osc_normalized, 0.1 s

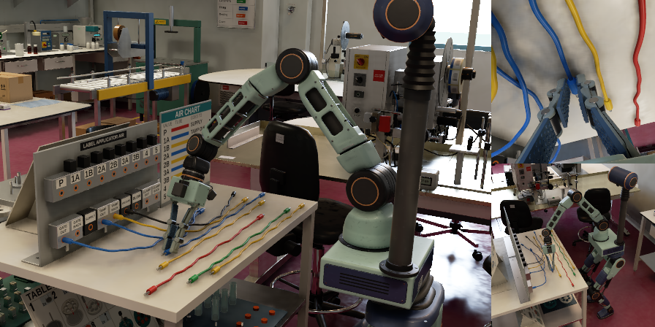R 528 150 24, 6 46 -89, -99 12 0, 13. Base. Camera -333 1477 678, 42 -87 -26, -89 -44 3

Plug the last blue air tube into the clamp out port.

[0.004, -0.005, 0.081, -0.004, -0.007, -0.040, 1.00, 0.000, 0.000, 0.000]
